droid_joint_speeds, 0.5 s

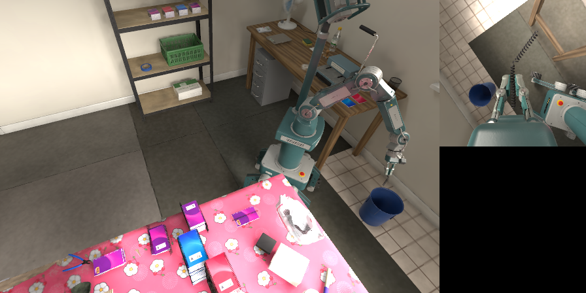R joints 9 29 110 -53 36 -77, 526 -173 891, 19 -50 -85, -94 -35 0, 7. Base. Camera 80 -1285 1990, -31 58 -76, 88 48 1

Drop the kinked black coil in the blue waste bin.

[0.00, 0.00, 0.00, 0.00, 0.00, 0.00, 1.00, 0.236, -0.005, 0.334]
